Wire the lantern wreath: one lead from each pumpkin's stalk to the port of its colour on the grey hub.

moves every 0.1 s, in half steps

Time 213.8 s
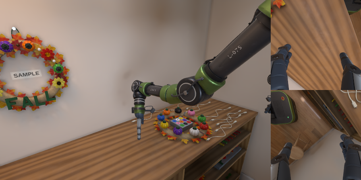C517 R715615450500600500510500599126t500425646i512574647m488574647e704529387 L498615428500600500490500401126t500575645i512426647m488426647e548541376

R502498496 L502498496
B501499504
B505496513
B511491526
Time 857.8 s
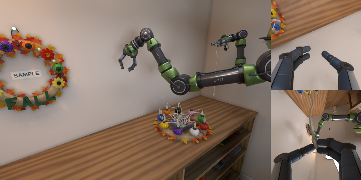C517 R656507547418526449549488414004t500489628i512511630m488509630e715571530 L480537484471593524405474486030t500524646i512477647m488477647e559555440

hold
hold
hold
hold
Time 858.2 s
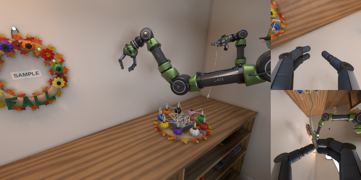C517 R657507547418526449549488414004t500489628i512511630m488509630e715571530 L480537484471593524405474486030t500524646i512477647m488477647e559555440

hold
hold
hold
hold
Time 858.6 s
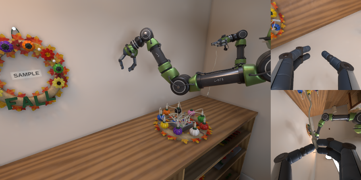C517 R656507547418526449549488414004t500489628i512511630m488509630e715571530 L480537484471593524405474486030t500524646i512477647m488477647e559555440

hold
hold
hold
hold
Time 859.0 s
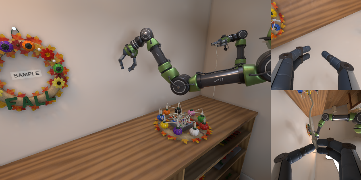C517 R656507547418526449549488414004t500489628i512511630m488509630e715571530 L480537484471593524405474486030t500524646i512477647m488477647e559555440

hold
hold
Ri500490493
hold
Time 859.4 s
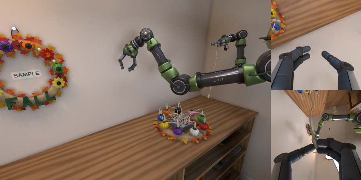C517 R656507547418526449549488414004t500489628i512511630m488509630e715571530 L480537484471593524405474486030t500524646i512477647m488477647e559555440

hold
hold
hold
hold
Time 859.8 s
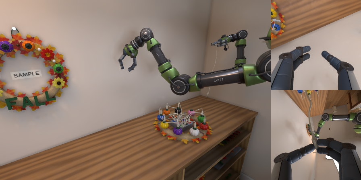C517 R656507547418526449549488414004t500489628i512511630m488509630e715571530 L480537484471593524405474486030t500524646i512477647m488477647e559555440

hold
hold
hold
hold
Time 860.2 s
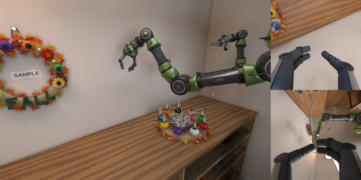C517 R657507547418526449549488414004t500489628i512511630m488509630e715571530 L480537484471593524405474486030t500524646i512477647m488477647e559555440

hold
hold
hold
R494518500496502498500 L527510507497506507500
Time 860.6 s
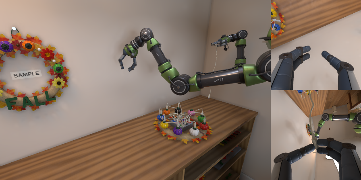C517 R656507547418526449549488414004t500489628i512511630m488509630e715571530 L480537484471593524405474486030t500524646i512477647m488477647e559555440

R488540504493504497500 L556522517496510516500
R480562507487508495500 L585538529493516523500
R476574510482510492500t500506497m500493495 L604546537490520528500
R473582508476514490500 L617552542489522532500
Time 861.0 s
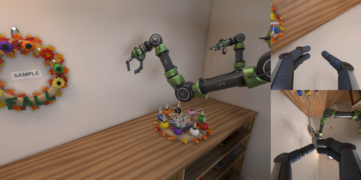C517 R654514548417525451546482413004t500489628i512511630m488509630e713576526 L490541488463590523407464494030t500524646i512477647m488477647e567566442

R471588507473514487500 L623554542488524534500
R468592508472514484500 L627556544487526536500
R466592510472514484500 L629558545487526536500
R466594510471514481500 L631560546487526536500
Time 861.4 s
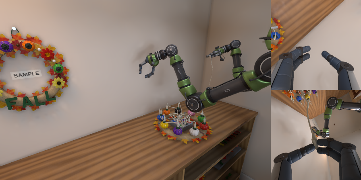C517 R648530550415524454536463414004t500489628i512511630m488509630e710584519 L511551497448582523417445511030t500524646i512477647m488477646e584583443

R468594510472512480500 L632560546489526537500
R468594510470512479500 L632560546489526537500
R468592510470510479500 L632560546489526537500
R466592510471508477500 L631562546488526534500
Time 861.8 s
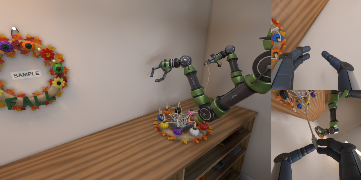C517 R643545552415526455526446420004t500489628i512511630m488509630e708590514 L532560505436572526433431525030t500524646i512477647m488477647e603598438

R466592510471508477500 L630562547488526534500
R466590510471506475500 L630562547487526536500
R466590510471506475500 L629562549489526537500
R466590510471506475500 L630562547489526537500
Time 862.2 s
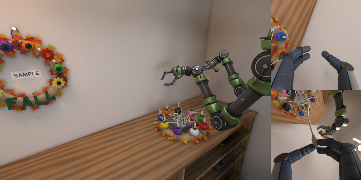C517 R637560554417529453516431429004t500489628i512511630m488509630e705592510 L552570513427561531451422539030t500524646i512477647m488477647e617607429

R466592510472504473500 L627564548488526534500
R465596511474504474500 L627564548488526534500
R465598511474504474500 L627564548488526534500
R462600512473504476500 L627564548490526535500
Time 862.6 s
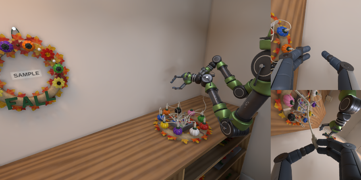C517 R633573556420533450506421439004t500489628i512511630m488509630e701593508 L569578520422550537470418548030t500524646i512477647m488477647e627612419

R462600512471502475500 L626564550490526535500
R463598511472502473500 L626564550490526535500
R465594511475500472500 L626564552488524534500
R468588510475498472500 L626564552489524532500
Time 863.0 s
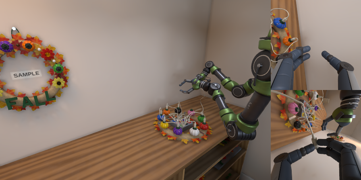C517 R626591559425536445492412453004t500489628i512511630m488509630e698592508 L591590530419536546495418557030t500524646i512477647m488477646e632614414

R468580510474496474500 L623564553489524532500
R470572509474494474500 L620564554490524530500
R475566509474492474500 L620564556490524530500
R474566506476492475500 L615564557490522528500
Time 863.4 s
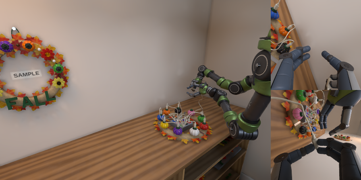C517 R622601560431537438483408464004t500489628i512511630m488509630e693586512 L608598539419526553514422560030t500524646i512477647m488477646e635613415

R473568508476494475500 L610564559491520527500
R473568508479494478500 L595560563493516521500
R475562507481496479500 L578556563496512516500
R484544502486496486500 L550538547
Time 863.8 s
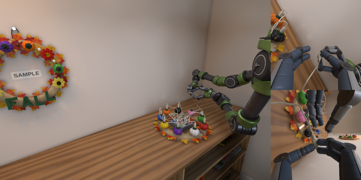C517 R618613562439537430471407476004t500489628i512511630m488509630e687575519 L625609550421518559530427562030t500524646i512477647m488477647e640611421

R492524499
L510506508
hold
hold
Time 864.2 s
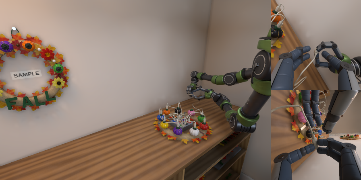C517 R617615562440537429469407478004t500489628i512511630m488509630e685570521 L627611553422517560531428562030t500524646i512477647m488477647e641609425

hold
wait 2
L497498497
R498496495 L494500493
L494500493
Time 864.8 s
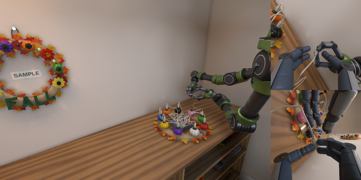C517 R617616562440537429469407478004t500489628i512511630m488509630e685570521 L627611553422517560531428562030t500524646i512477647m488477647e641609425

hold
L497498497
hold
hold
L499516519505498509500t500499500i500501500
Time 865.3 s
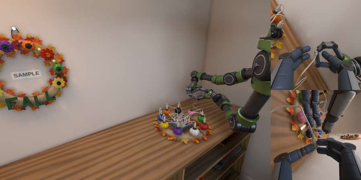C517 R617615562440537429469407478004t500489628i512511630m488509630e685570521 L626611552422517560531428562030t500524646i512477647m488477647e641609424

Rt500506498 L497530538509496515500t500492497i500506498m500505498
R500498496 L495530543509496515500t500496500i500504500m500503500
L494518534508498512500t500492498i500506499m500506499
Rt500507498i500490494m500495498 L495508517504500506500t500485494i500512496m500512497
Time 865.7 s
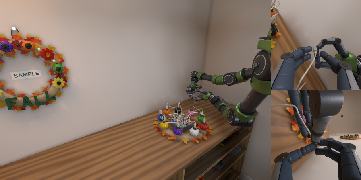C517 R617616563440537429469407478000t500490629i512510630m488503626e685570521 L625615559420509559536428559017t500517644i512483646m488482646e642605433

Rt500507497i500489493 Lt500498500i500502500m500501500
Lt500506502i500496501m500497501
Rt500507496i500488492m500498500 Lt500510504m500494502
hold
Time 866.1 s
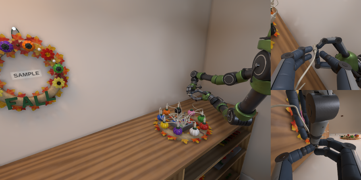C517 R617615562440537429469407478000t500490629i512510630m488502626e685570521 L625615559420508559536428559020t500519645i512482646m488482646e642604434

hold
Lt500496500i500503500m500503500
Lt500495500m500504500
L499496497t500495500i500504500
Lt500495500i500504500m500504500
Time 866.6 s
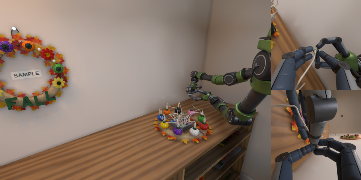C517 R617615562440537429469407478000t500490629i512510630m488501626e685570521 L625615559420508559536428559014t500515645i512484646m488484646e642604434

Lt500495500i500504500m500504500
Lt500495500i500504500m500504500
Lt500495500i500504500m500504500
Lt500495500i500499500m500504500
